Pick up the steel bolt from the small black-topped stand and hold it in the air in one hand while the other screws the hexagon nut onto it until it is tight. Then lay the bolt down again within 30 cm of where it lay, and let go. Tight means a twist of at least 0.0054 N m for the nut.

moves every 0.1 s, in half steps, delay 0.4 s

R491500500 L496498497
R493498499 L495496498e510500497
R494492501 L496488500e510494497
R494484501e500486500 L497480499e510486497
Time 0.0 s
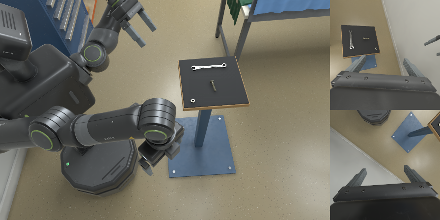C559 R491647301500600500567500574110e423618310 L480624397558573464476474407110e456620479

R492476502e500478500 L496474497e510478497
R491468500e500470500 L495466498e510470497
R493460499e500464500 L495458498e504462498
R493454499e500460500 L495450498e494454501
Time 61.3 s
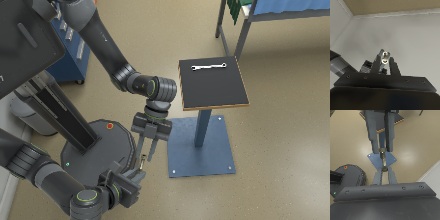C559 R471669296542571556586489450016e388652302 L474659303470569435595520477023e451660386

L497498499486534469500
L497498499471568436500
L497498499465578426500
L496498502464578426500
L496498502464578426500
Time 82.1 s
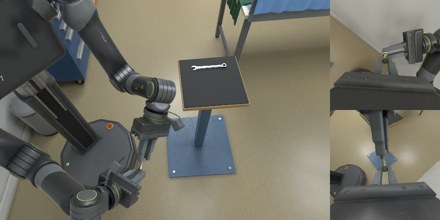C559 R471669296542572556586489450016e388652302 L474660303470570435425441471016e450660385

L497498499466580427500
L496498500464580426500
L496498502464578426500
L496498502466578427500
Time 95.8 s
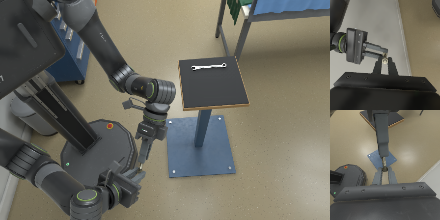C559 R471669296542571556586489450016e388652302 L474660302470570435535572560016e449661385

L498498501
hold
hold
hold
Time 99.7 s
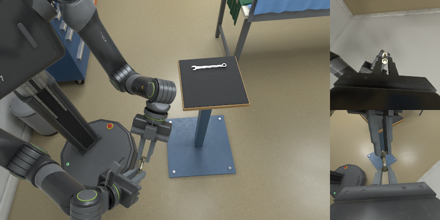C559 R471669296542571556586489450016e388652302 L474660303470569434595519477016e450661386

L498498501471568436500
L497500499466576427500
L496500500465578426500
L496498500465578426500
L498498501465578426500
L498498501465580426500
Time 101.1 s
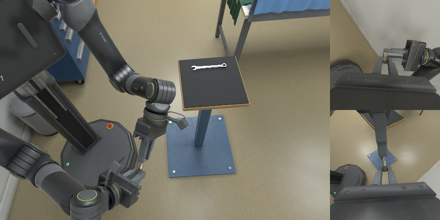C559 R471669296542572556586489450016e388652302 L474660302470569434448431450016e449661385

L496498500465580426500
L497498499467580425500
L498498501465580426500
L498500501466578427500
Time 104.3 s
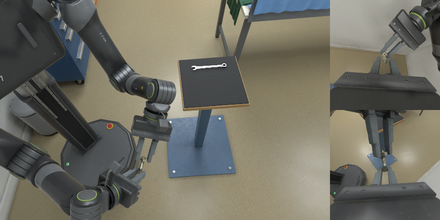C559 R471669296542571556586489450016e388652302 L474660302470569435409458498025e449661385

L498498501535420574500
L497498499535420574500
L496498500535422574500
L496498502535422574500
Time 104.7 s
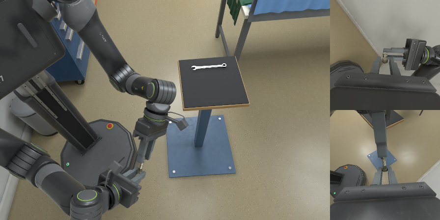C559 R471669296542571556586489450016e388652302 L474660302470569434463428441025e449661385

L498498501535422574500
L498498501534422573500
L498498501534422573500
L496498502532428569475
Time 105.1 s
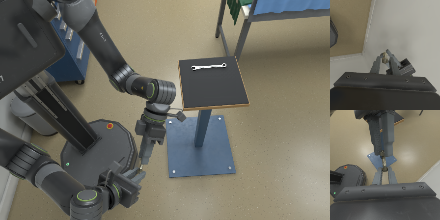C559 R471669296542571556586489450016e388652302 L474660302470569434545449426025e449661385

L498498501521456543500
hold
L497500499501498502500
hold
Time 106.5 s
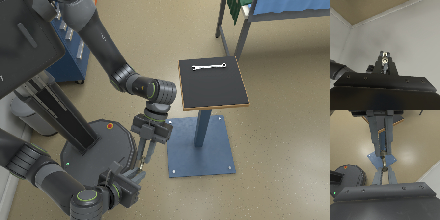C559 R471669296542571556586489450016e388652302 L474660302469569435588493452016e450660385

L498500501465578426500
L497500499465578426500
L497498499465578426500
L496498500465580426500
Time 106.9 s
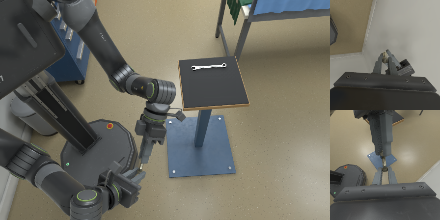C559 R471669296542572556586489450016e388652302 L474660302470569435528441424016e449660385

L497498499465580426500
L497500499465578426500
L497500499465578426500
L496500502465578426500
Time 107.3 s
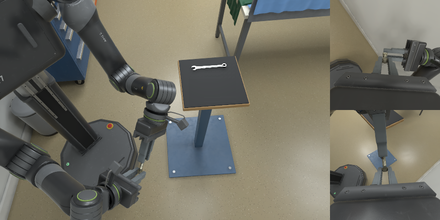C559 R471669296542571556586489449016e388652302 L474660302470569434448430450016e449661385

L496498502465578426500
L497498499468578426500
L497498499467580425500
L497500499465580426500
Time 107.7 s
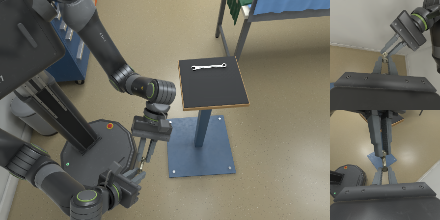C559 R471669296542571556586489450016e388652301 L474660302470569434405470511016e449661385

L497500499465578426500
L496498502465578426500
L496498502465578426500
L497500499465578426500
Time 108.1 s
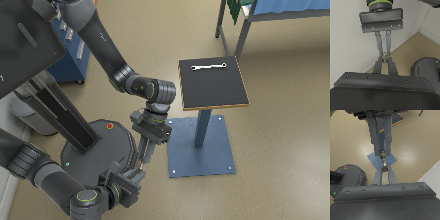C559 R471669296542571556586489450016e388652302 L474660302470569434430531565016e449660385

L497500499468574431510
L497498499481546456509
L496498502494514485500
hold
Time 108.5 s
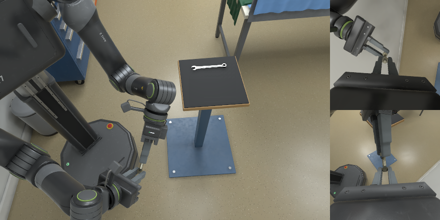C559 R471669296542571556586489450016e388652302 L474660302470569434505570571016e449661386

hold
hold
hold
hold
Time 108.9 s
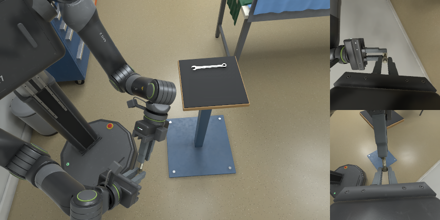C559 R471669296542571556586489450016e388652302 L474660302470569435551570551016e449661385

hold
L497498499514468531500
L497498499529434564500
L498498501534422573500
L498500501534422573500
L498500501535422574500
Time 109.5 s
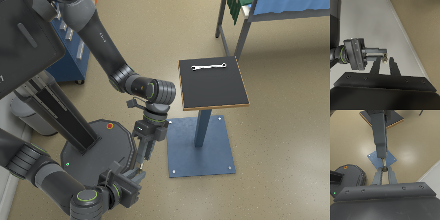C559 R471669296542571556586489450016e388652302 L474660302470569434550570551025e449661385

L498498501535422574500
L498498501535422574500
L496498502535420574500
L496498502535420574500
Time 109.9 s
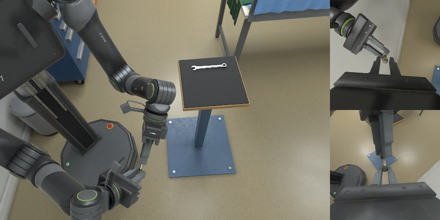C559 R471669296542571556586489450016e388652302 L474660302470569434478562575025e449661385

L496498500535422574500
L497498499535422574500
L498498501534422573500
L498498501534422573500
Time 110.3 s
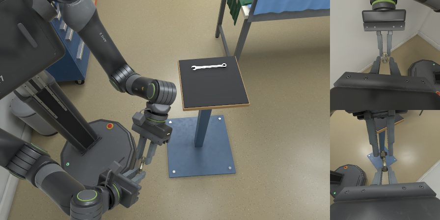C559 R471669296542571556586489450016e388652302 L474660302470569435414511551025e449660385

L498498501535420574500
L498498501535420574500
L496498502535422574500
L496500502535422574500
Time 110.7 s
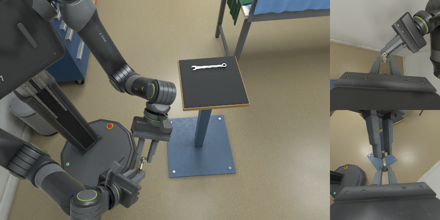C559 R471669296542571556586489450016e388652302 L474660302470569434413452490025e449661385

L498500501535422574500
L497498499535422574500
L497498499535422574500
L498498501535422574500
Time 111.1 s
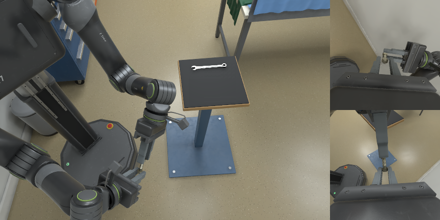C559 R471669296542571556586489450016e388652302 L474660302470569434474428436025e449661385

L498498501535422574500
L496498502536422574500
L496498500534428568475
L497498499520456542500
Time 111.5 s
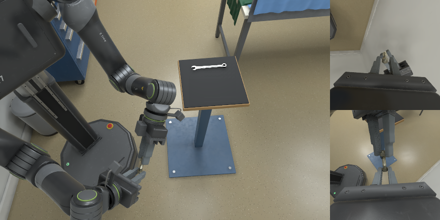C559 R471669296542571556586489450016e388652302 L474660302470569434553455428025e449661385

L498498501505484513500
hold
L498500501500500500500
hold
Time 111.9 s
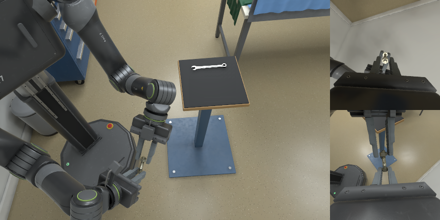C559 R471669296542571556586489450016e388652302 L473660302470569435594513470025e449660385

hold
hold
L496498502
L496498502499506494500
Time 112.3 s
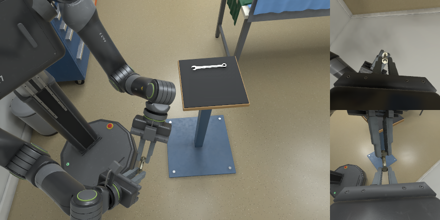C559 R471669296542572556586489450016e388652302 L474660302470569434595520477016e449661385

L498498501485534467500
L498498501473564440500
L498500501467576429500
L498500501465578426500
L498500501465578426500
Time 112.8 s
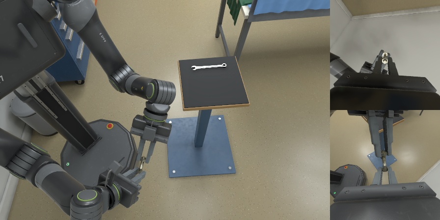C559 R471669296542571556586489450016e388652302 L474660302470569434595514471016e449661385

L496498502465578426500
L498498501465578426500
L497498499465578426500
L497498499465578426500
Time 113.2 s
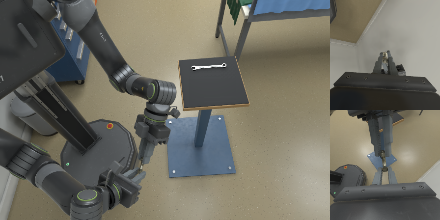C559 R471669296542572556586489450016e388652302 L474660302470569434556457429016e449660385

L498498501465578426500
L498498501464578426500
L498498501463578425500
L498498501465578426500
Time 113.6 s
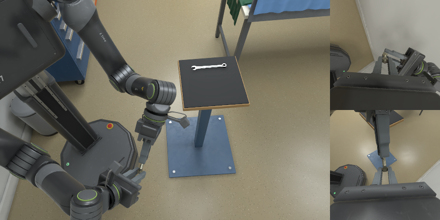C559 R471669296542572556586489450016e388652302 L474660302470569435477428434016e449660385

L497498499465578426500
L497498499465578426500
L496498500465580426500
L496498502465580426500
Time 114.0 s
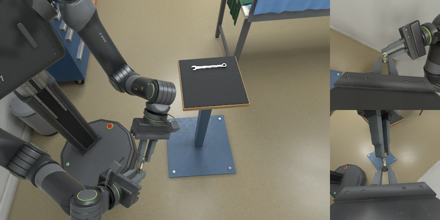C559 R471669296542572556586489450016e388652302 L474660302470569434414450487016e449661385

L498498501464578426500
L498498501466578427500
L498498501466580427500
L496498500465580426500
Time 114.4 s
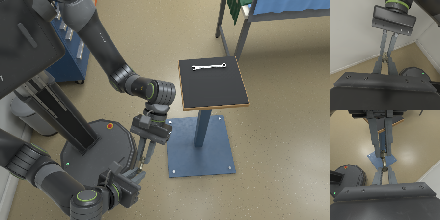C559 R471669296542571556586489450016e388652302 L474660302470570435413509549016e449661385

L496498500465578426500
L496498500465578426500
L496498502468574431510
L498498501480546458509
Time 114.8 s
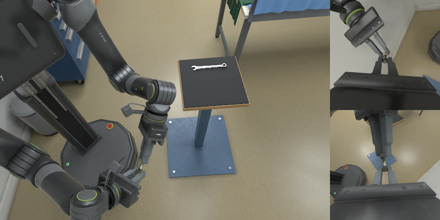C559 R471669296542571556586489449016e388652302 L474661302470569434474560576016e449661385

L498500501494516485500
hold
L496498502
hold
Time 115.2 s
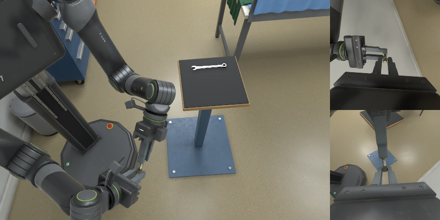C559 R471669296542571556586489450016e388652302 L474660302470569434547571553016e449661385

hold
hold
hold
hold
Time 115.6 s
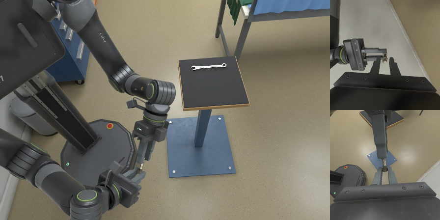C559 R471669296542571556586489450016e388652302 L473661302470569435551570551025e449661385

L498500501
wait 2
L498498501
hold
L498498501501494506500
L498498501515466533500
L496498502529438559500
L496498500533424571500
L497498499535420574500
L498498501535422574500
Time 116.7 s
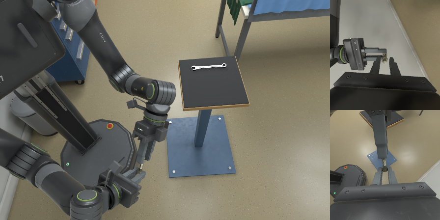C559 R471669296542571556586489450016e388652302 L474661302470569434549570552025e449661385

L498498501534422573500
L498500501535420574500
L496498500535422574500
L496498502534422573500
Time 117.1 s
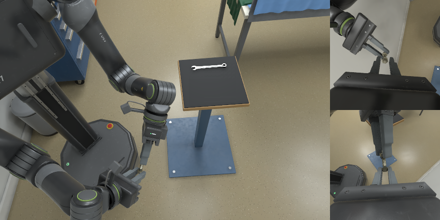C559 R471669296542571556586489450016e388652302 L474661302470569435477561576025e449661385

L498498501534420573500
L498498501535420574500
L497498499535422574500
L498498501534422573500
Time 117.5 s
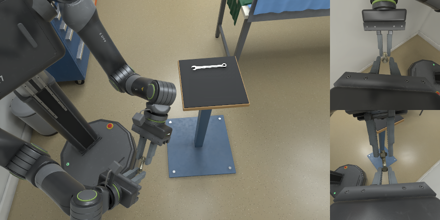C559 R471669296542571556586489450016e388652302 L474661302470570435415510551025e449660385

L498498501534422573500
L496500502535422574500
L496498502535420574500
L498498501535420574500
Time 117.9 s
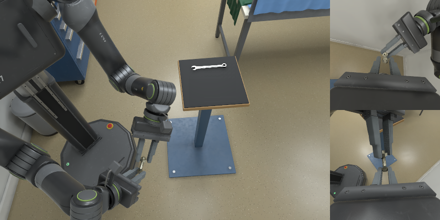C559 R471669296542571556586489450016e388652302 L474661302470570435413452490025e449660385

L497498499534422573500
L497498499534422573500
L498498501535422574500
L498500501535422574500
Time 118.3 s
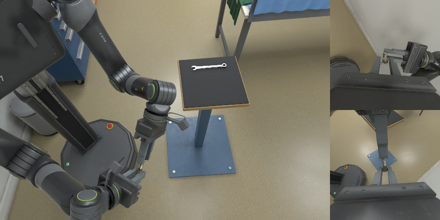C559 R471669296542571556586489450016e388652302 L474661302470569435474428436025e449661385

L498498501535422574500
L496498502535422574500
L496498502532428569475
L496498500520454542500
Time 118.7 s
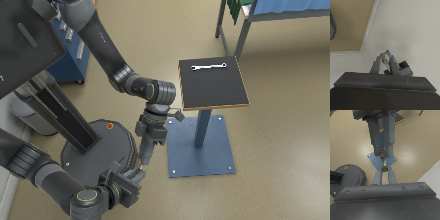C559 R471669296542571556586489450016e388652302 L474661302470569434553455428025e449661385

L498498501507484514500
L498500501
hold
hold
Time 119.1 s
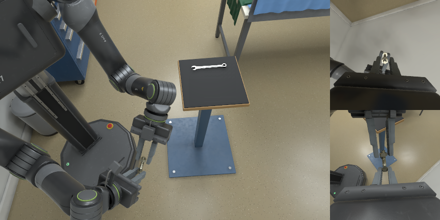C559 R471669296542571556586489450016e388652302 L474661302470569434594513470025e449661385

hold
hold
L497498499485534467500
L497498499471568436500
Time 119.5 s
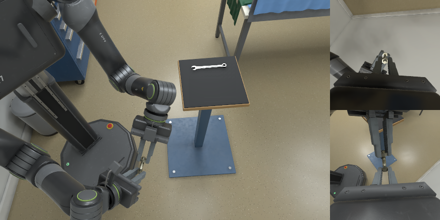C559 R471669296542572556586489450016e388652302 L474661302470569435595520477016e449661385

L497498499465578426500
L498500501465578426500
L496500502465578426500
L498498501465578426500
L497498499465578426500
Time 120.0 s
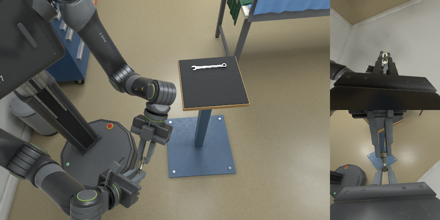C559 R471669296542571556586489449016e388652302 L474661302470569435588494452016e449660385

L497500499465578426500
L496500500465578426500
L496500502465578426500
L496498502465578426500
